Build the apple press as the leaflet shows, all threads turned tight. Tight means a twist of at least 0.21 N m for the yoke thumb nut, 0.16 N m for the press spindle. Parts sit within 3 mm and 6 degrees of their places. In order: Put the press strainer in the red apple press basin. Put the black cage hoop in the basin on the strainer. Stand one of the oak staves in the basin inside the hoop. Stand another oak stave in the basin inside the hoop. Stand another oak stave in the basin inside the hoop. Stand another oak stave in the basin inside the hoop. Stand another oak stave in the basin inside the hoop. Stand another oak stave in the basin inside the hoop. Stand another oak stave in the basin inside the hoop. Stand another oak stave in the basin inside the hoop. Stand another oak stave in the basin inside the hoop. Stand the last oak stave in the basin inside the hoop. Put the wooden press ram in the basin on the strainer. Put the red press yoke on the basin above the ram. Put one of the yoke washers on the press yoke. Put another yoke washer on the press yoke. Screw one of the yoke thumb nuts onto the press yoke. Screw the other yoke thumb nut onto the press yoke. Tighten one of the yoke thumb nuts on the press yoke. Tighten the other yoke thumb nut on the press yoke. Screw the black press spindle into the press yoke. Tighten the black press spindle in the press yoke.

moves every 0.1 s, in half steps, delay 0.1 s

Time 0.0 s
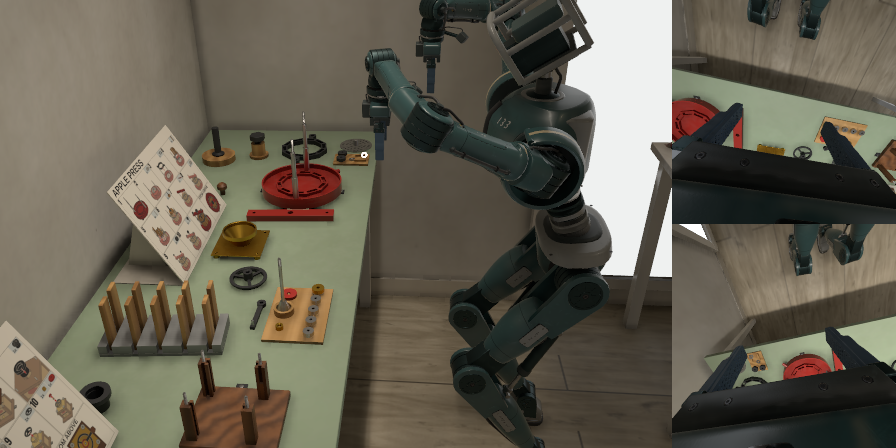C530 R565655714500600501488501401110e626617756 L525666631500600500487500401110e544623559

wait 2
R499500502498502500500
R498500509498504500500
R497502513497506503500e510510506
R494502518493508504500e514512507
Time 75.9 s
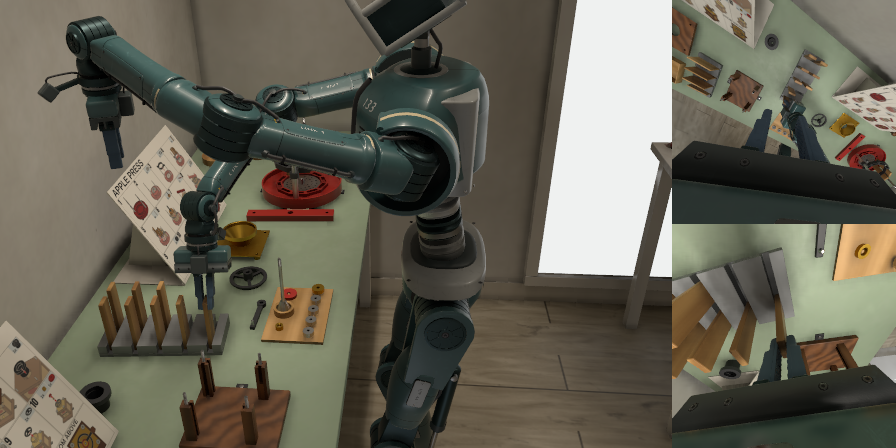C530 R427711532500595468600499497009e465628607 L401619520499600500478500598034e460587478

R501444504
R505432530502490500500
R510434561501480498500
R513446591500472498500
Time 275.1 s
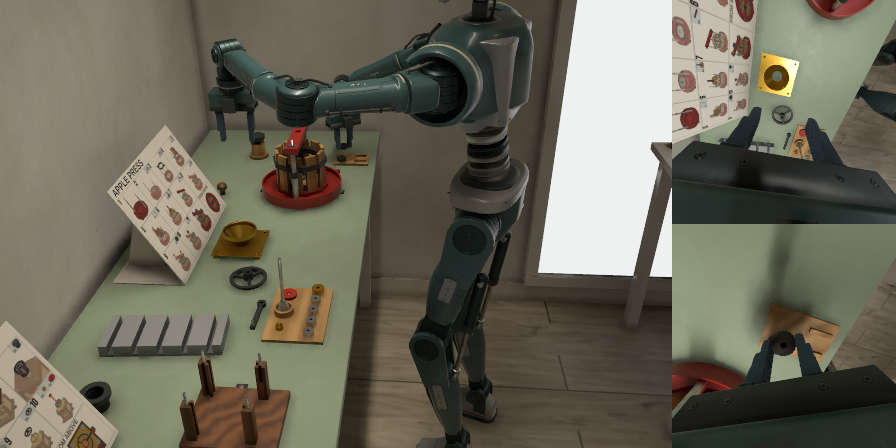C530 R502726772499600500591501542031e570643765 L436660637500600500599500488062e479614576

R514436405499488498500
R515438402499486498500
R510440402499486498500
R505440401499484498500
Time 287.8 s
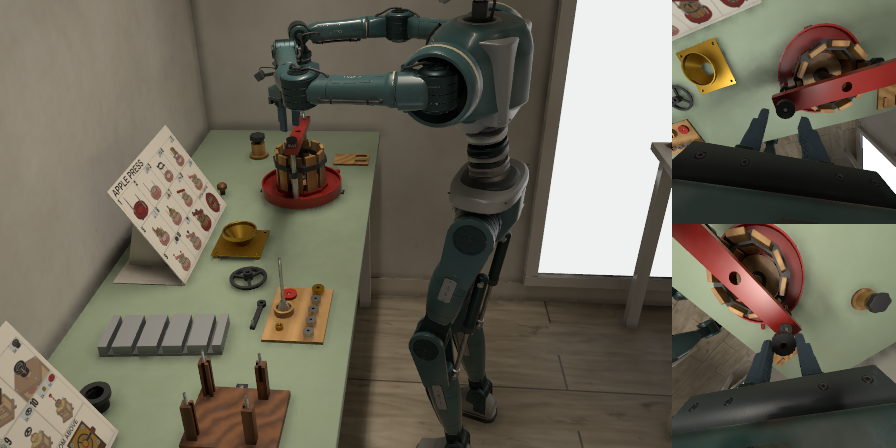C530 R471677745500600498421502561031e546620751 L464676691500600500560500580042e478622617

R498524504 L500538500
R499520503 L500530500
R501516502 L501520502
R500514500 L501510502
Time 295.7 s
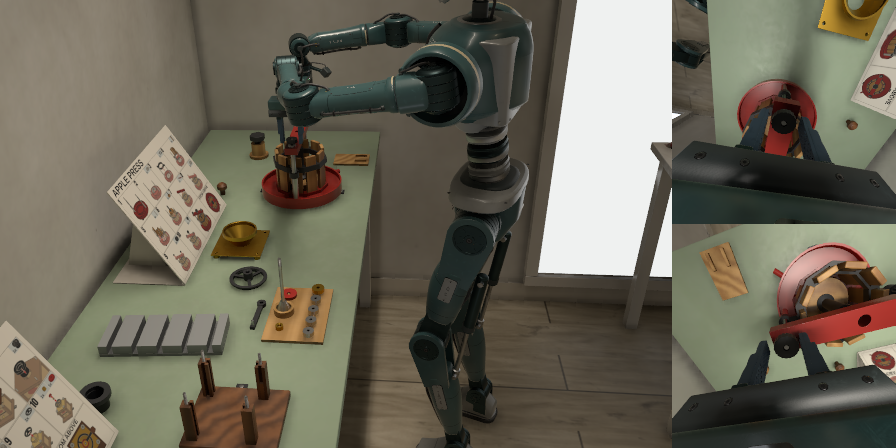C530 R471686746501600498484498401042e545624750 L465686692501600500401501513042e479631617

R500500500500500500460 L500500500500500500460
R500500500500500500460 L500500500500500500460
R500500500500500500462 L500500500500500500460
L500500500500502500467
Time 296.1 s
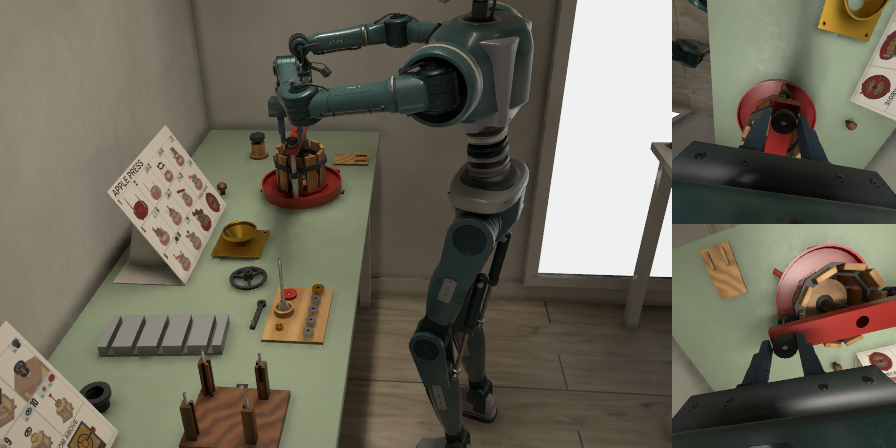C530 R471686745500600498485498401032e545624750 L465686691501600500401501513033e479631617

R501500504500506500500 L498500501498504501500
R501500504502542499500 L498500501500540500500
R501500504502588499500 L498500501500586500500
R501500504502614499500 L500500500500614500500
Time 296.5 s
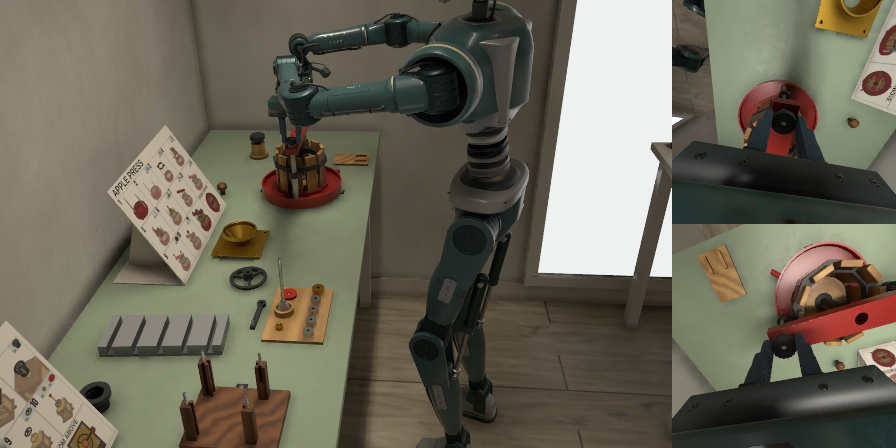C530 R471686745500600498474498404031e545624750 L465686691501600500403501525031e479630617

R502500506502620499500 L501500502500620500500
R502500506502622499500 L501500502500620500500
R502500506503624498500 L501500502500620500500
R502500506503624498500 L502500499502620499500
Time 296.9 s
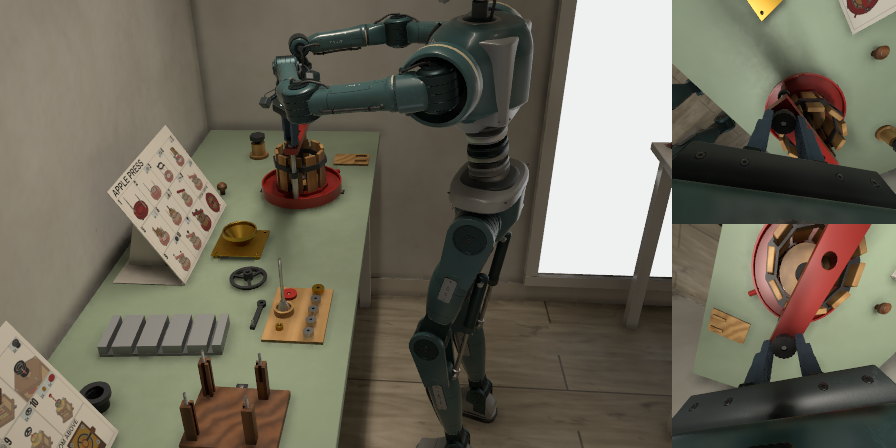C530 R471686745500600497406499466031e545624750 L465686692500600500465500594031e479628618

R502500506503622498500 L502500499502620499500
R502500506502622499500 L502500499500620500500
R503500505502622499500 L502500499500620500500
R503500505501622497500 L503500498500620500500
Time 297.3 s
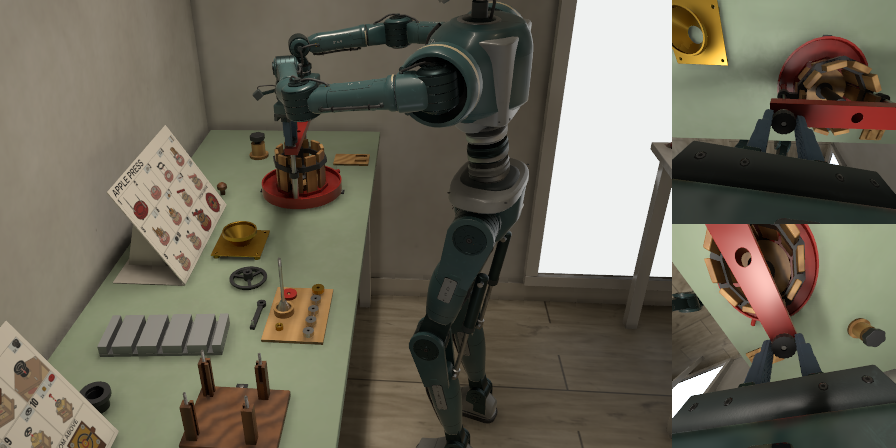C530 R471686745500600498409501541031e545624750 L465686692501600501540499591031e479627618

R503500505501622497500 L502500496500620500500
R503500505502624496500 L502500496500620500500
R503500505502624496500 L501500497499620498500
R503500505502624499500 L499500496499620498500
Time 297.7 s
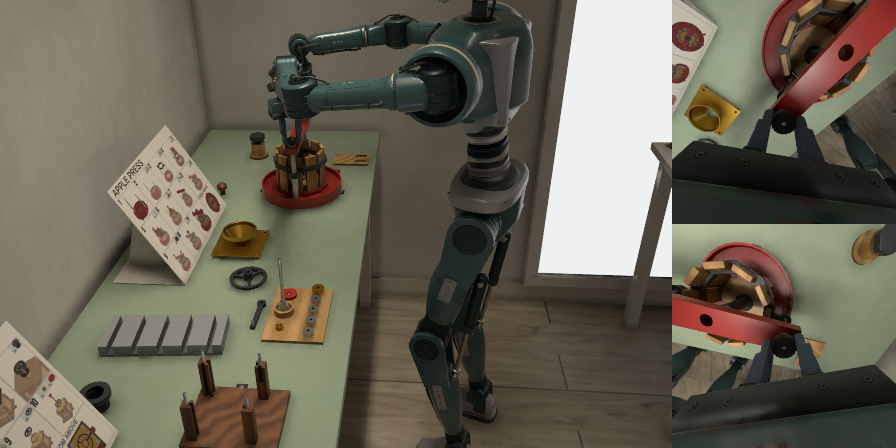C530 R471687745500600498474502597031e545625750 L465686692501600501596499527031e479626618

R503500505502622499500 L499500496500620500500
R503500505501622497500 L499500496500620500500
R503500505502622496500 L499500496500620500500
R503500505502622496500 L498500497500620500500
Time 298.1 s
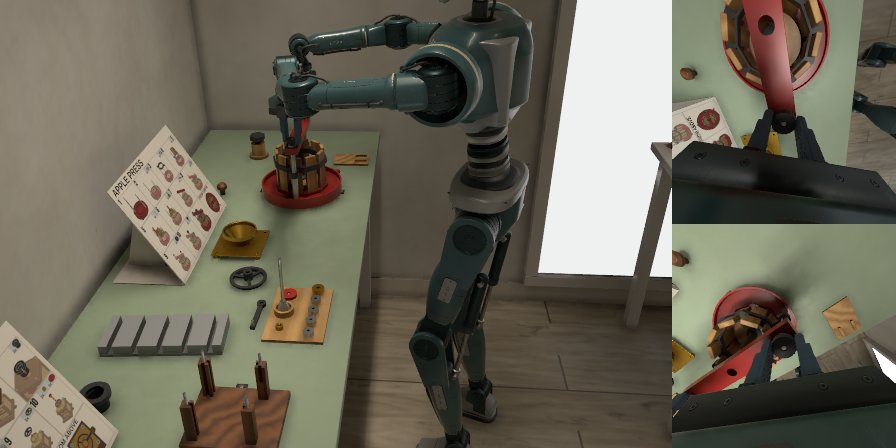C530 R471687745500600497559502581031e545625750 L465686692501600500582499442031e479625618

R503500505502622499500 L498500497500620500500
R503500505502624499500 L498500497500620500500
R502500503502624496500 L496500498501620502500
R502500503502622496500 L496500498501620502500
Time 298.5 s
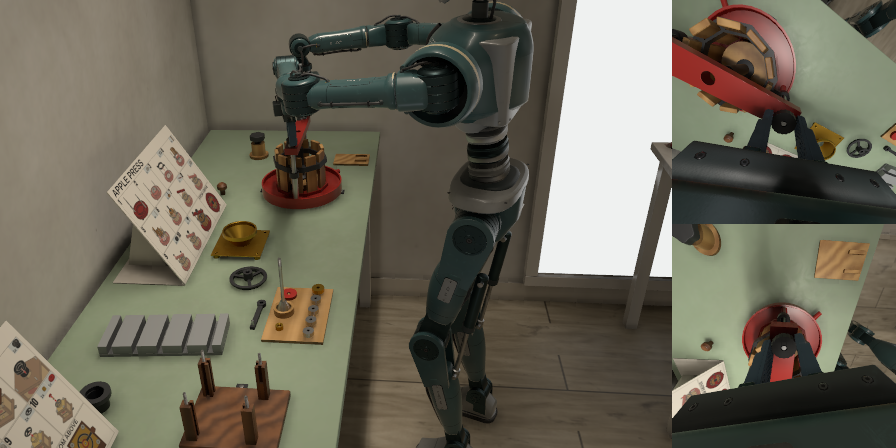C530 R471687745500600497600501505031e545626750 L465686692502600500507500400031e478625618

R502500503501622497500 L496500498501620502500
R502500503501622497500 L497500499501620502500
R502500503501620497500 L497500499500618500500
R502500503501582497500 L497500499500580500500
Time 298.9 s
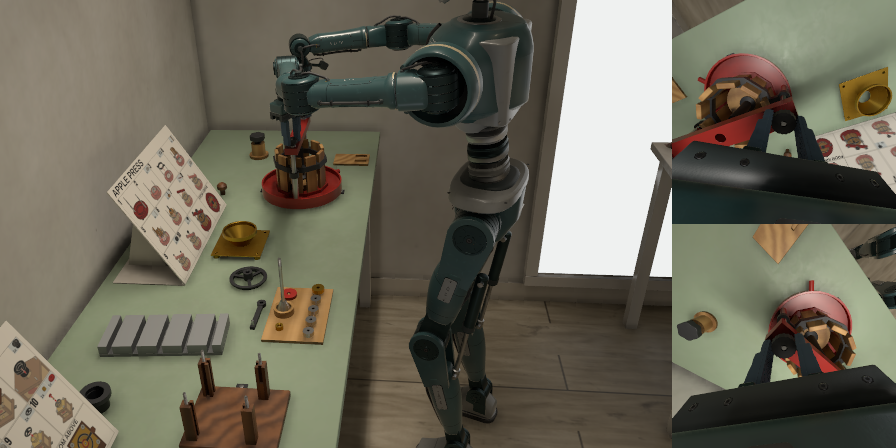C530 R471687745500600498567498426031e545626750 L465686691501600500427500432031e478624618

R502500503500536500500e499492503 L498500501500534500500
hold
hold
R502500503501500497511 L498500501500498500511
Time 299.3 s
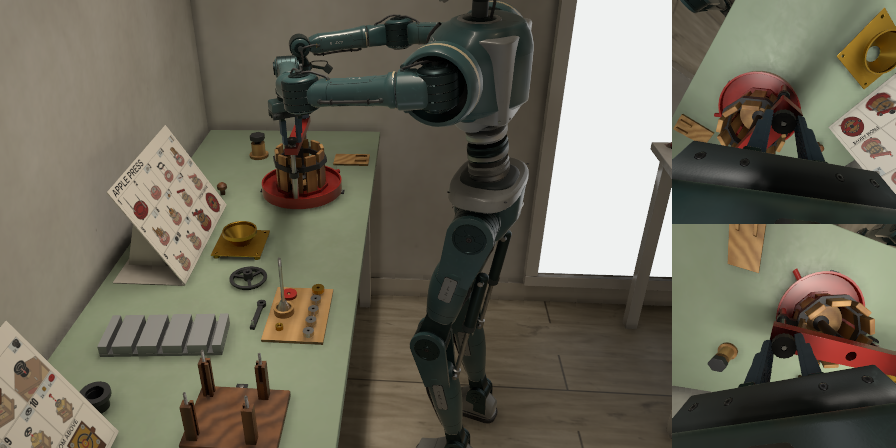C530 R471687745500600498536498407031e546625750 L465686691501600499407501462031e478623618

hold
R501500502500500500500
R500500500
R500500500500498500500 L502500499500498500500
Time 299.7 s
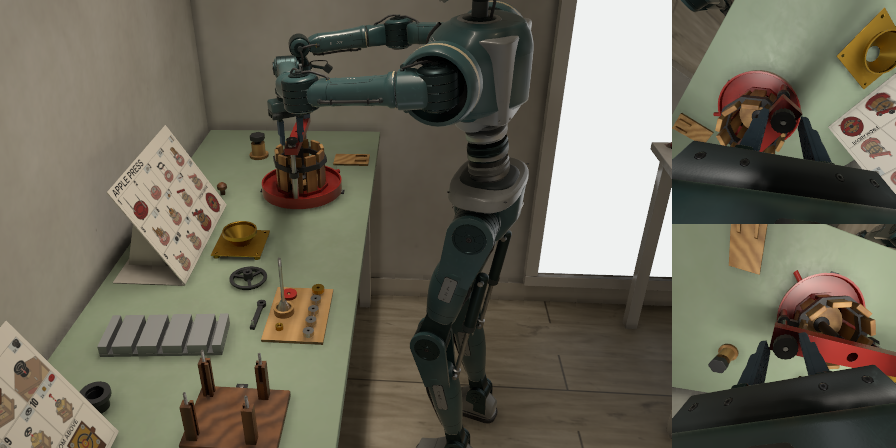C530 R471687746500600498536498407042e545625750 L465686692501600499408500462042e478623618

R500500500500460500500 L500500500500460500500
R500500500500414500500 L500500500500412500500
R500500500498388501500 L500500500500388500500
R500500500498380501500 L500500500500382500500
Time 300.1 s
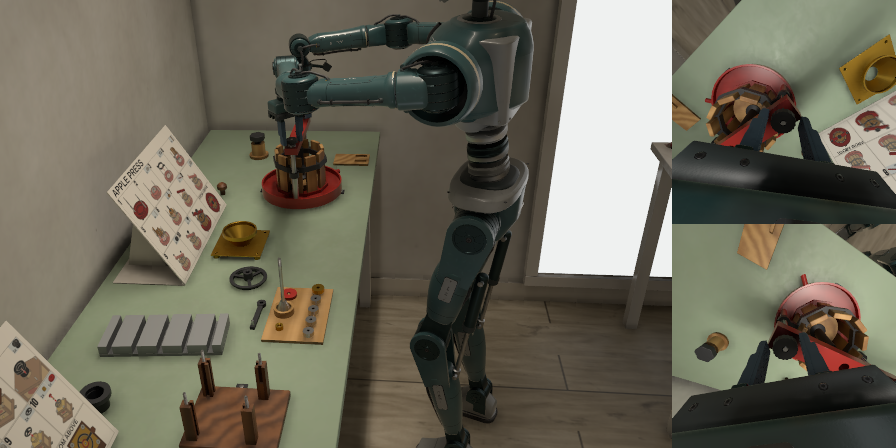C530 R471687746501600498570498429042e545625750 L465686692501600500431500428042e478624618

R500500500498380501500 L500500500498380501500
R500500500501380502500 L500500500498380501500
R500500500501380502500 L500500500500380500500
R500500500498380501500 L500500500500380500500
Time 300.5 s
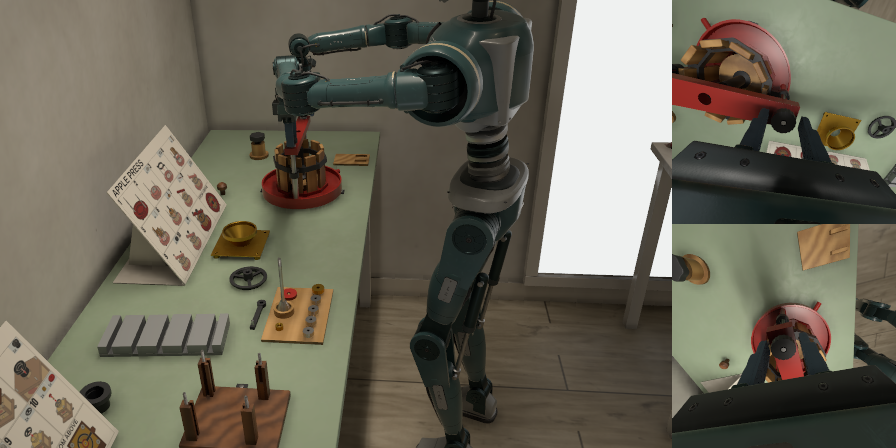C530 R471687746501600498600500510042e545625750 L465686692501600499512499401042e479625618

R500500500498380501500 L502500499500380500500
R500500500498380501500 L500502500500380500500
R500500500500380500500 L500500500500380500500
R500500500500380500500 L500500500500378500500
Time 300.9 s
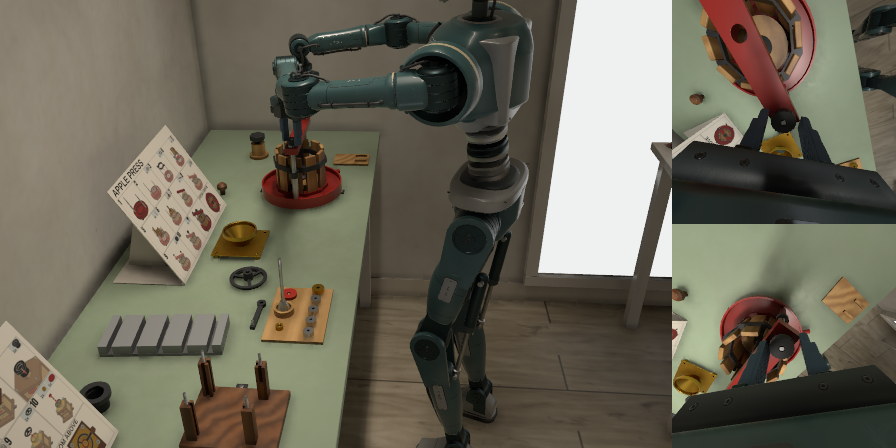C530 R471687746501600498556501583042e545624750 L465686691501600500584499446042e479626618

R500500500498380501500 L500500500500380500500
R500500500498380501500 L500500500500380500500
R498500501498378501500 L500500500497380499500
R498498501498380501500 L500500500499380498500
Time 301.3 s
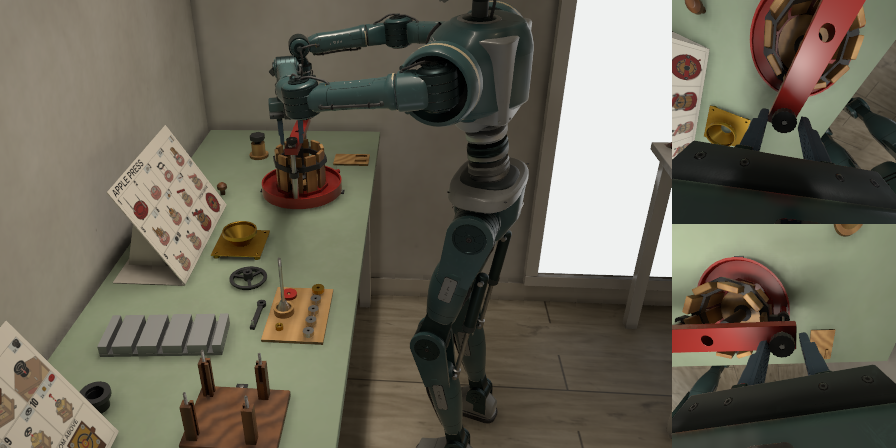C530 R471687746501600498482502598042e545624750 L465686692501600501598499521042e479627617

R500500500498380501500 L500500500500380500500
R500500500499380503500 L500500500498380501500
R500500500499380503500 L500500500498380501500
R500500500500380500500 L500500500500380500500
